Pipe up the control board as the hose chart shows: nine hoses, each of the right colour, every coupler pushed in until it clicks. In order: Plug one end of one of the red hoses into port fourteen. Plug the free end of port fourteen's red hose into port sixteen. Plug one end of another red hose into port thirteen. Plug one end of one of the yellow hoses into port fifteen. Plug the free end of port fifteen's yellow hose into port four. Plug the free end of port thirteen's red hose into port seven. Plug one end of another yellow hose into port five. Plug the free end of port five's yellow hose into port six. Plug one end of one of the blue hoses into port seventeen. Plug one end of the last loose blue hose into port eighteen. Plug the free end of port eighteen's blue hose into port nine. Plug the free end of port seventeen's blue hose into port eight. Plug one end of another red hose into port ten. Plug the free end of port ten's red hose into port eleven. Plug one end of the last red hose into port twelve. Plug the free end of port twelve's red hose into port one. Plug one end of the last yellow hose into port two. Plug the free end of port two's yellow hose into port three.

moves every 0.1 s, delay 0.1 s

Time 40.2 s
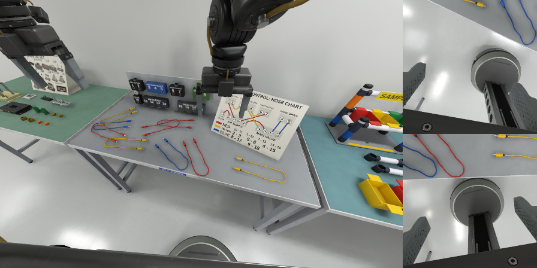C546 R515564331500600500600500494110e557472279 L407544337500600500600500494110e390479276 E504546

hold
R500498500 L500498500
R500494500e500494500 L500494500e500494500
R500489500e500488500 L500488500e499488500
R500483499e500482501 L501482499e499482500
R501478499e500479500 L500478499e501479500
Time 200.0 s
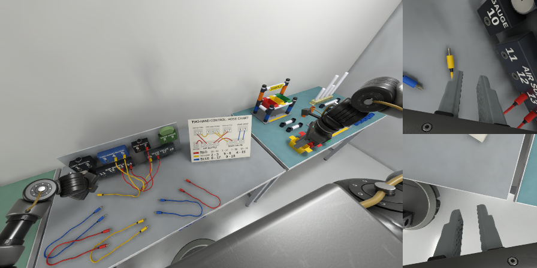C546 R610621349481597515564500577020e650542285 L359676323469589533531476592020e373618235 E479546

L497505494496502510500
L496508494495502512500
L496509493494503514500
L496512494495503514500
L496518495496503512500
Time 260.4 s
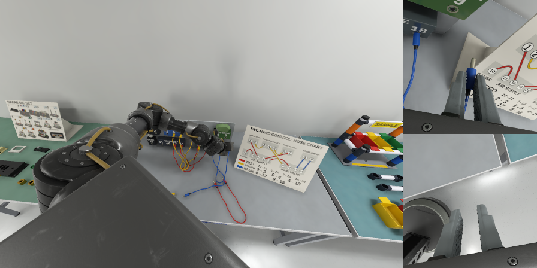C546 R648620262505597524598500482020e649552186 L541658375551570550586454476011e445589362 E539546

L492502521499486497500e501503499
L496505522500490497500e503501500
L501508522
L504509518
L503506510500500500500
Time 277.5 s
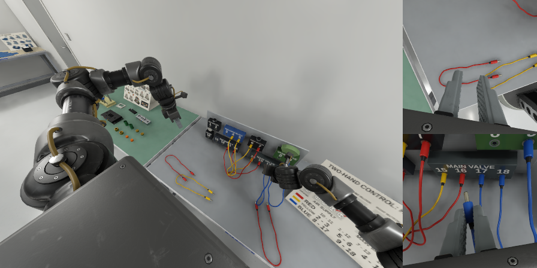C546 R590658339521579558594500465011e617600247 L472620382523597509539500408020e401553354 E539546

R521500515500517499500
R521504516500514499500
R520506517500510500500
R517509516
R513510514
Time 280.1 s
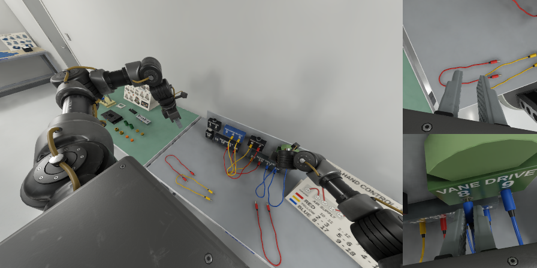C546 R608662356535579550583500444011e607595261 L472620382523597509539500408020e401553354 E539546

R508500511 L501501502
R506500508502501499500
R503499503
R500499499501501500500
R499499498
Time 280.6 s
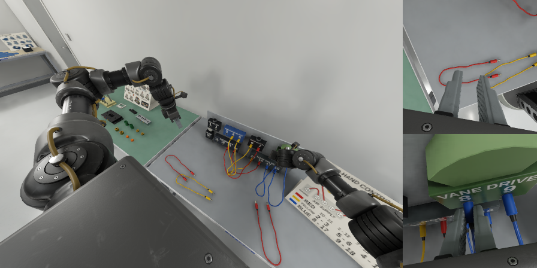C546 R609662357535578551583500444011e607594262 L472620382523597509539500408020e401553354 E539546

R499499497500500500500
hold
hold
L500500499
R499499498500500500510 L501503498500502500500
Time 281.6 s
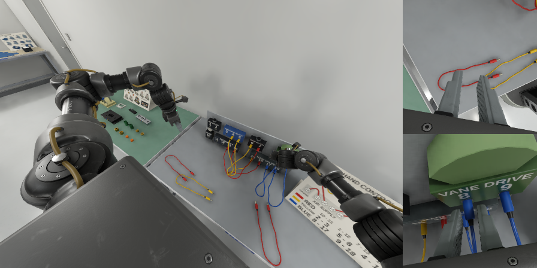C546 R608659355535578551583500444020e609594259 L473625380526596507528500404020e399555353 E539546

R508471479498498501500 L505531488501518496500
R516469473496496502500e524488484 L505534487500518495500
R523472467495495503500e528485480 L506534486500518495500
R529476464495495503500e529485476 L506534486500518495500
R533481463495495503500 L506533487500518496500
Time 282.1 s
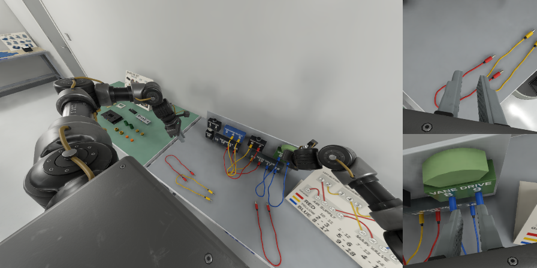C546 R614645343531581550585500448020e619590252 L476642373534594499498499400020e398560352 E539546

R536484463494494503500e530482470 L505533488500518496500
R536486461494494503500e533471468 L505534488499518496500
R534487459494494503500e533463466 L505534487499518495500
R531487457494494503500e531459463 L506534487499518495500
R528487454494494503500e526464461 L505535487499518496500
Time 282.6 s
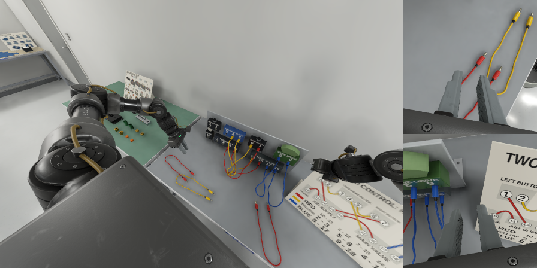C546 R631636324522586545590499457020e635578235 L479659367539591485465499406020e402566354 E539546

R524487452494494503500e521469461 L506536487498518497500
R521488450493493503500e518472459 L506536487498518497500
R517488449493493503500e515470459 L506535488498517497500
R514487447493494503500e512474458 L504534490498515497500
R510487446494494502500e509475458 L504531492498511498500
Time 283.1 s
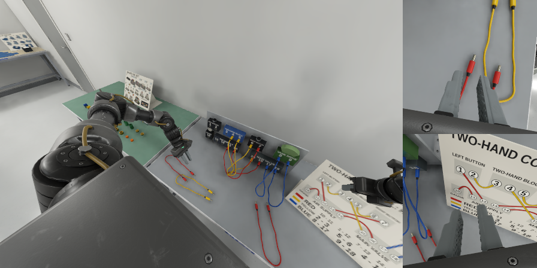C546 R642630300514592538594499467020e646562215 L482678361537588470437500422020e413577358 E539546

R507487446494494502500e507477458 L503528494
R506488447494494502500e503476459 L502521495
R505488450493494502500e502479462 L501510498
R504489455494494502500e499480468
R504490462495495502500e498482472
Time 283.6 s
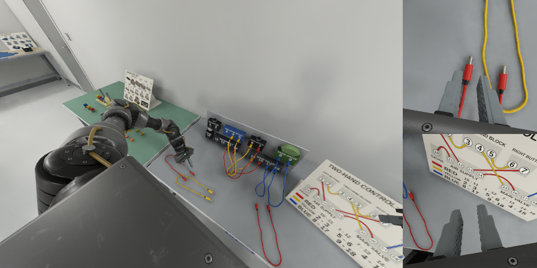C546 R647623273508595529597499477020e649551194 L483690358535586464430499429020e421584359 E539546

R503492472496497501500e498486479
hold
R500499497
hold
hold
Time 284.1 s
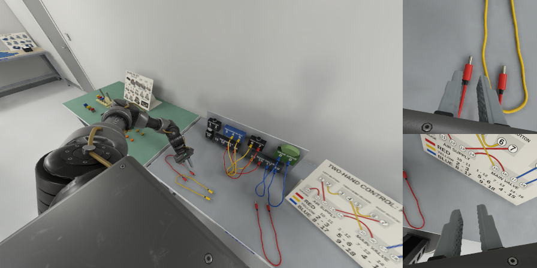C546 R648620262505597525598499482020e649545185 L483690358535587465430500428020e421584359 E539546

L503508497
R500500499 L506516495
L506520494500499499500
L503520497
L501517498
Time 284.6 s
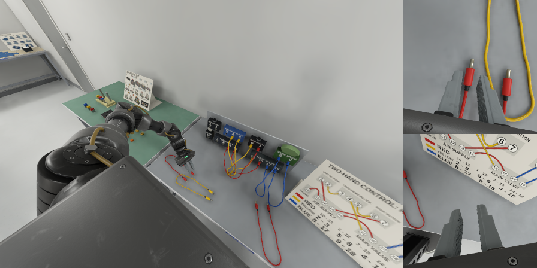C546 R648620262505597525598499482020e648545185 L485695356536586465430500428020e424588358 E539546

L500514499
L501508500501500500500
L500504500
hold
L500501500
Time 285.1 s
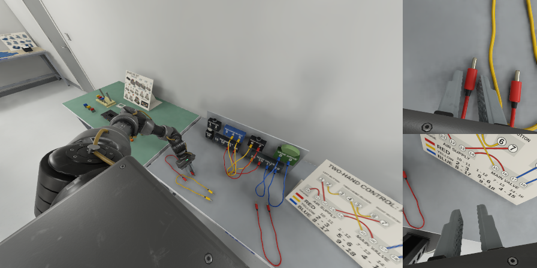C546 R648620262505597524598499482020e649545185 L485701356537586466431501428020e426592357 E539546

L500501500500500500480
hold
hold
hold
hold
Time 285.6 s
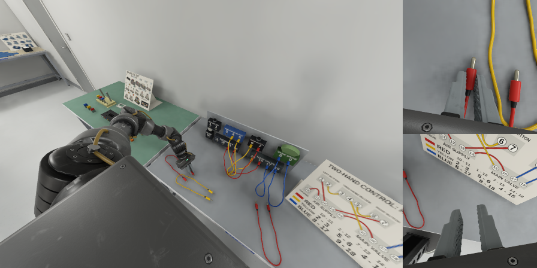C546 R648620262505597525598499482020e649545185 L485701356536586465431500428011e426592357 E539546

hold
hold
L501492500
L502483501
L504474503500498500500e492482505
L506471504499495500500
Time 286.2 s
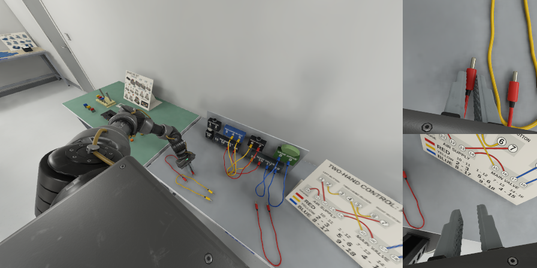C546 R648620262505597524598499482020e648545185 L486698356536587466431501428011e425590357 E539546

L509472507499490500500
L512477510500485500500
L515482512500482500500
L517487513500481500500
L519491515500481500500
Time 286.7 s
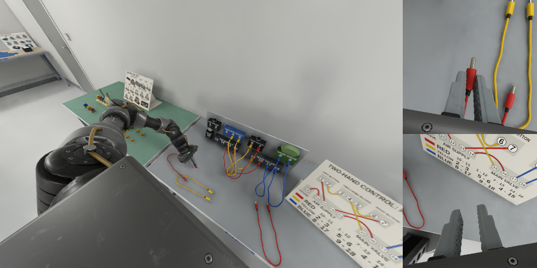C546 R648620262505597525598499482020e649545185 L491686360542587474447500415011e419583358 E539546

L520494516500481499500
L520496516500481499500
L518497517500481500500
L516498517500480500500
L514498518500480500500
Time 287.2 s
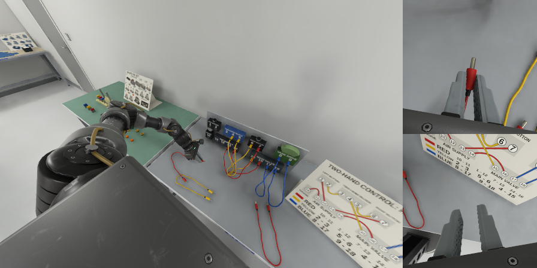C546 R648620262505597524598499482020e648545185 L501683369549586489478500402011e420585358 E539546

L512498518500481500500
L510498519500481500500e504501501
L507498520501480500500e504501501
L505498521501480500500
L502498521500481500500
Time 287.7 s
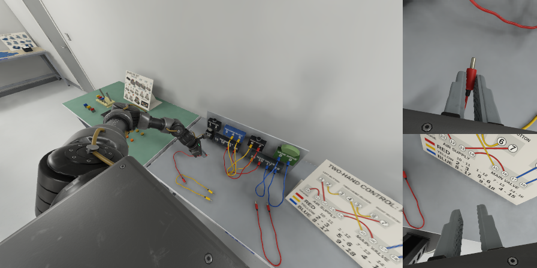C546 R648620262505597524598499482020e648545185 L506682378550586507514500401011e422587358 E539546

L501498522500481500500
L498498523500481500500
L497498524500480500500
L495499525500480500500
L495500526500480500500
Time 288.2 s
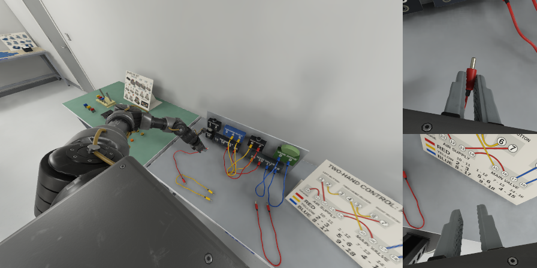C546 R648620262505597524598499482020e649545185 L506681390545586523546500411011e424589358 E539546

L495502527501481500500
L497503527501481500500
L499507526500481500500
L502510526500483500500e522507503
L505514526500487500500
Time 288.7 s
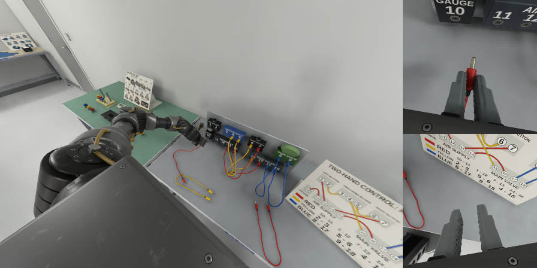C546 R648620262505597525598499482020e649545185 L505682404534586537574499433011e429592358 E539546

L507515525500492500500
L508516520500496501500
L508514515
L505508508501500500500
hold
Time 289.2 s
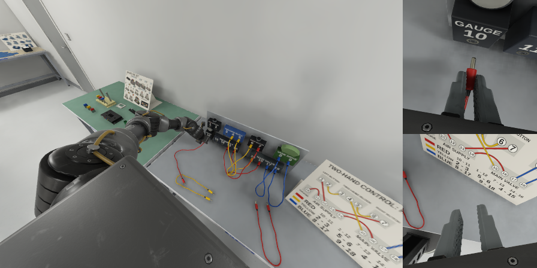C546 R648620262505597524598499482020e648545185 L508690415528587541582500443011e442597358 E539546

L499500500
hold
hold
hold
L501498504499500500500
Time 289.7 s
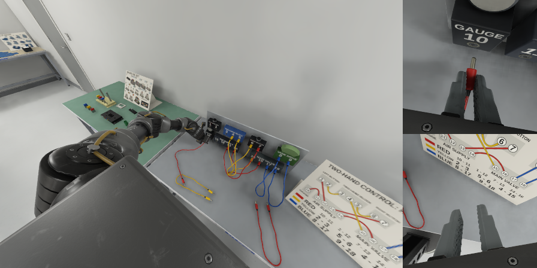C546 R648620262505597525598499482020e649545185 L508691416529586542582500443011e443597358 E539546

L501497507499500501500
L502497508499500501500
L503500507
L503501506
L503501505
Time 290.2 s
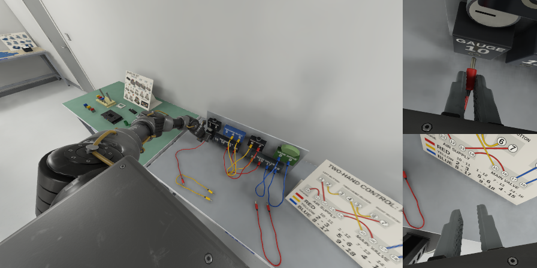C546 R648620262505597524598499482020e648545185 L509690419528587540582500443011e447597359 E539546

L504500505
L504500505
L503500504
hold
hold
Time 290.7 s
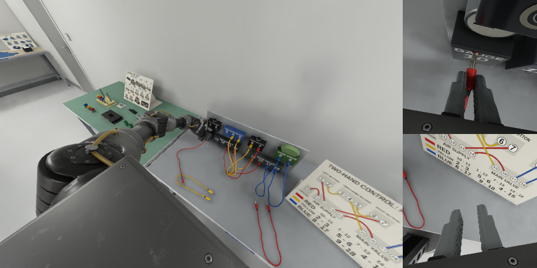C546 R648620262505597525598499482020e649545186 L511691421528587540582500443011e450597359 E539546

L504500506
L507500510501499499500
L509501512
L509500512502500499500
L508501512502500498500
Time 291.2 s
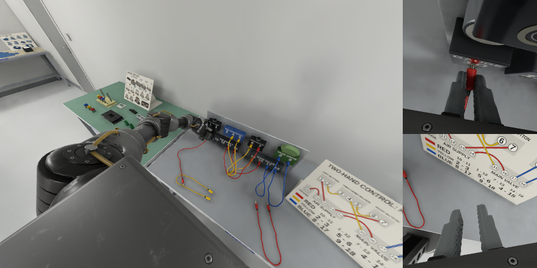C546 R648620262505597525598499482020e649545186 L512691424528587540582500443011e454598360 E539546

hold
L502500504
L499500499500500500500
L499500498
hold
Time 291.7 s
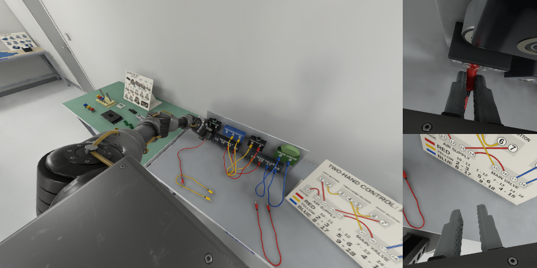C546 R648620262505597524598499482020e649545185 L512691423528587540582500443011e453598358 E539546

L499500498
R500500500 L499500498500500500500
hold
hold
L499500498499500500510
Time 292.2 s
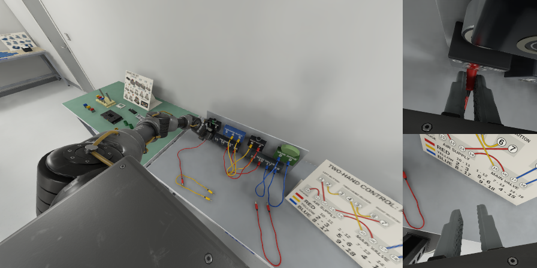C546 R648620262505597524598499482020e648545185 L512691423528587541583500444011e452598358 E539546

R499499499 L498500498500500500509
hold
L499499499
L499495498
R500500499 L498487495
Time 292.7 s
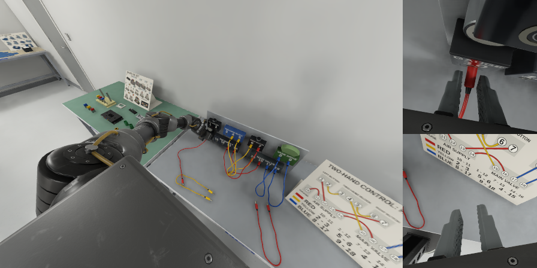C546 R648620262505597525598499482020e649545185 L512690423528587541583500444020e452598359 E539546

L494480490499502500500
R500500499 L491476486500504500500e471482506
L489477483500508500500
L489481481500514500500
L488487480499518500500
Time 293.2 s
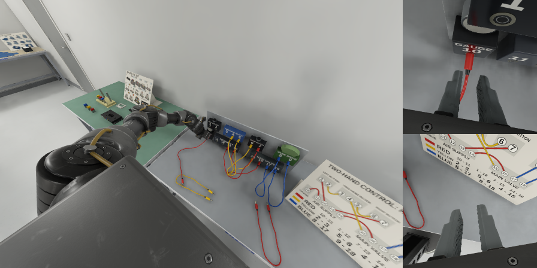C546 R648620262505597525598499482020e649545185 L508680416531587539578500437020e440591361 E539546

L488490479499520500500
L488493478499520499500
L488495477500520499500
L488498478500520500500
L488500477500520500500
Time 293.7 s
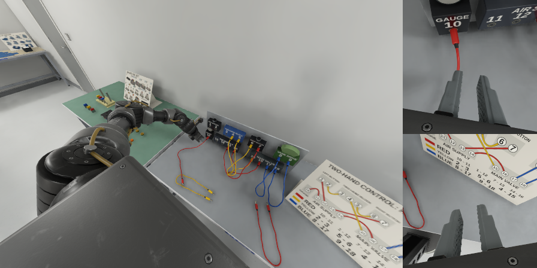C546 R648620262505597525598499482020e649545185 L502676405543587526552500414020e426585360 E539546

L488502477499520500500
L487502477499520500500
L488502478500520500500
L487502478500520500500
L488502477500520499500
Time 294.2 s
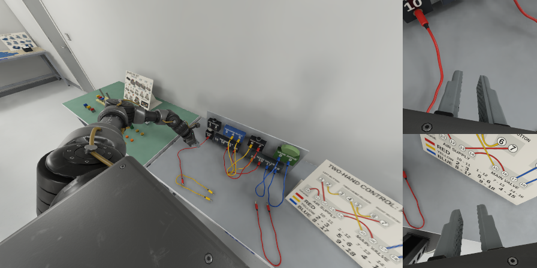C546 R648620262505597524598499482020e649545185 L495677394548587509518500402020e418582358 E539546

L489501478499520499500
L489502479499520500500e497492501
L489502480500520500500
L488502479500520500500
L488502478500519500500
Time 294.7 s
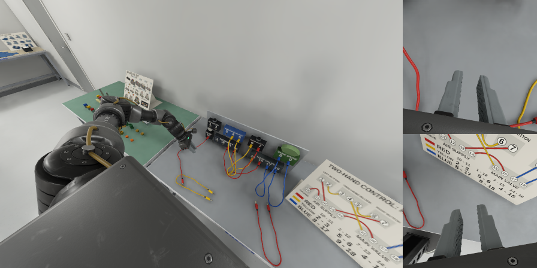C546 R648620262505597524598499482020e648545185 L489677382549587491482500402020e415579358 E539546

L488502478500520500500
L489502479500520500500
L489502478499520500500
L489502478499520500500
L488502477500520500500
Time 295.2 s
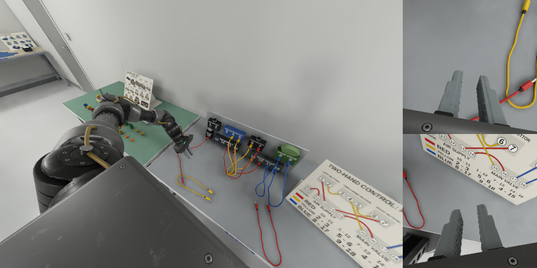C546 R648620262505597525598499482020e649545185 L483679371543586474449500414020e415578358 E539546

L488502477500519500500
L487503477500520500500
L488503478500520500500
L488503478500520500500
L489504479499520501500
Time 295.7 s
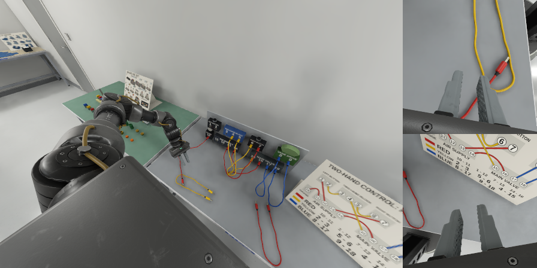C546 R648620262505597525598499482020e649545185 L477680359532587461422500437020e417577359 E539546

L490506480499519501500
L491507481500519500500e513500505
L491508482500519500500
L493508485500518500500
L494512486500513500500
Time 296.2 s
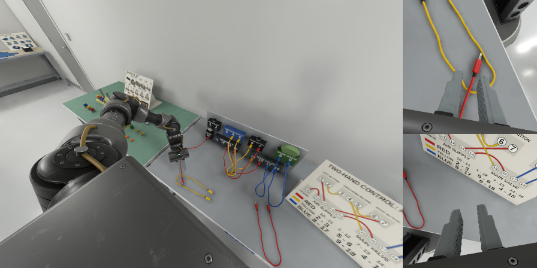C546 R648620262505597525598499482020e649545185 L472684350516586452405500468020e422578361 E539546

L495518487500507500500
L496517490
L498509495
hold
hold
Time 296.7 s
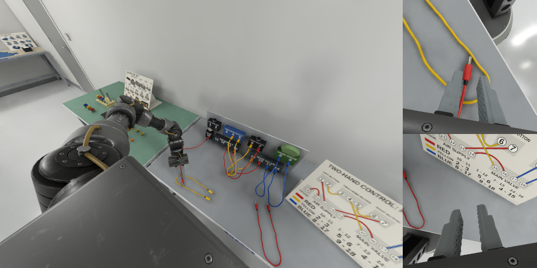C546 R648620262505597524598499482020e649545185 L470690345512586451403500476020e426582361 E539546

hold
L502508496
L503517493
L502521493
L501519496501500500500
L501517498
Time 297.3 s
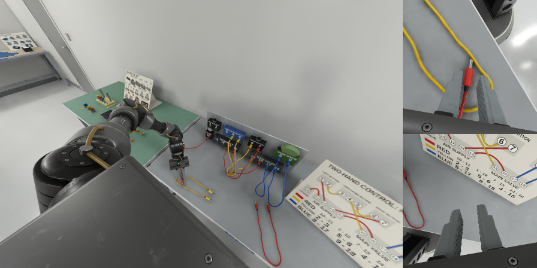C546 R648620262505597525598499482020e649545185 L471695343512586451403500476020e428586360 E539546

L500513498
L500509499
L500505500
hold
L500500500
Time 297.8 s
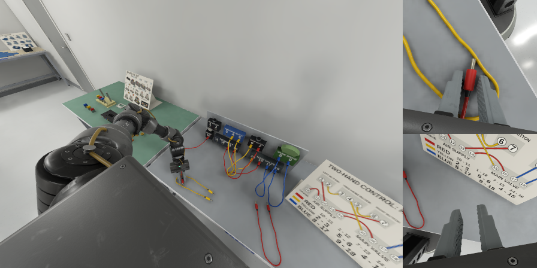C546 R648620262505597525598499482020e648545185 L471701342512587451403500476020e430590359 E539546

L500500500500500500480
hold
hold
hold
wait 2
L502492502
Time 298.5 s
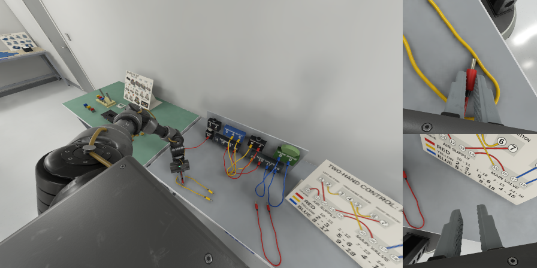C546 R648620262505597524598499482020e648545185 L471701342512587451403500476011e430590359 E539546

L505483506
L508476509500499500500
L510474511500496500500
L511476512500490500500
L510480513500485500500
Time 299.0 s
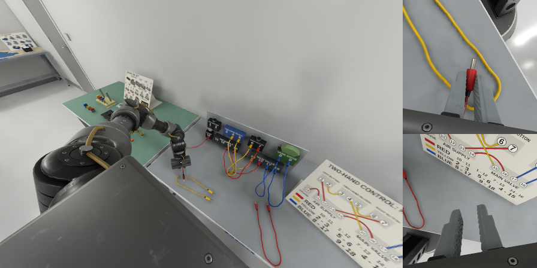C546 R648620262505597524598499482020e648545185 L474693345513587452403500474011e428585361 E539546

L511485513499482500500
L511488513499481500500
L511491512500480500500
L511493513500480500500e488496497
L511495513500481499500e490497497
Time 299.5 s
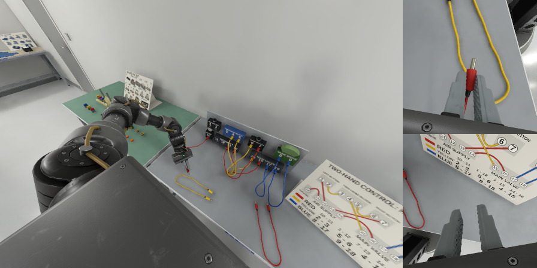C546 R648620262505597524598499482020e649545185 L480685352527587458416499446011e421581360 E539546

L511497513500481499500
L510498512500480500500
L511499512500480500500
L511499513501480500500
L511500513501480500500
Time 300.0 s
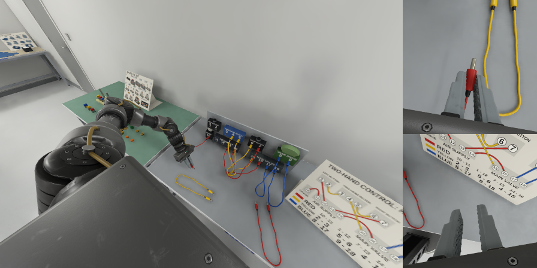C546 R648620262505597524598499482020e649545185 L486684359540587469440499420011e417581358 E539546

L511500513500480500500
L511500513500481500500
L511500514500481500500
L512499514501480500500
L512500513500480500500
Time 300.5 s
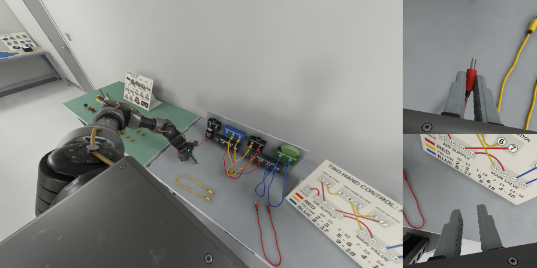C546 R648620262505597524598499482020e649545185 L491684366547587485471500404011e414583356 E539546

L512500514500480499500
L512499515501481499500
L512499514501481500500e506503502
L514499515500480500500
L514500516500480500500
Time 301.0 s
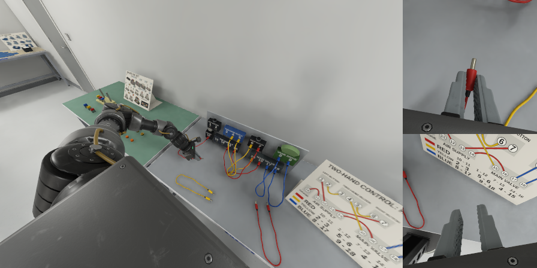C546 R648620262505597525598499482020e649545185 L498684373550587503506500400011e415586355 E539546

L514500517500480500500
L514500516500481500500
L514499518500481500500
L514500518500481500500
L515501519501480500500
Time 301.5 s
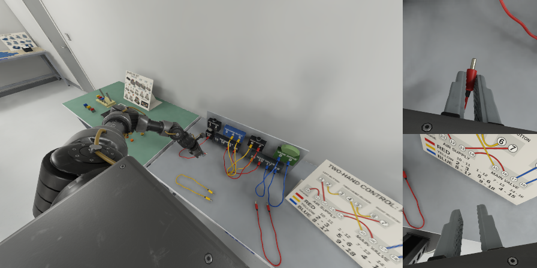C546 R648620262505597525598499482020e649545185 L505684382546587520540499408011e421589356 E539546

L516502518501480501500
L516503520500480501500
L517503520500481500500
L517505521500481500500e530509503
L516507522500482500500e532509502
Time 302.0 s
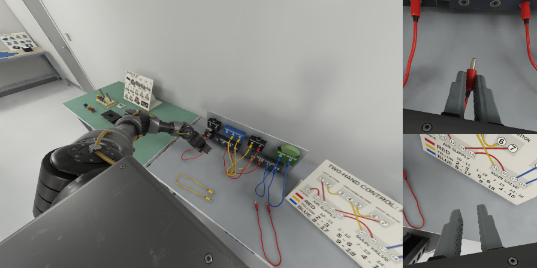C546 R648620262505597524598499482020e648545185 L513685392536587534569500428011e432595357 E539546

L517508523501487500500e532509501
L517510523501492500500
L515510521
L512509517
L507505509
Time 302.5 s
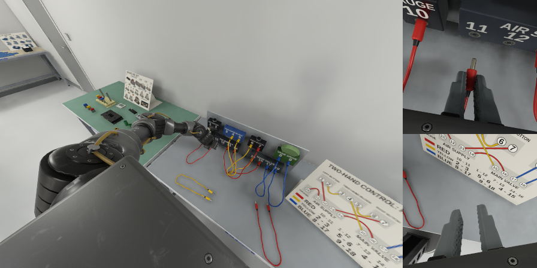C546 R648620262505597524598499482020e648545185 L521689403528587541582500443011e448599358 E539546

L502501503
hold
hold
hold
L501499504501500499500
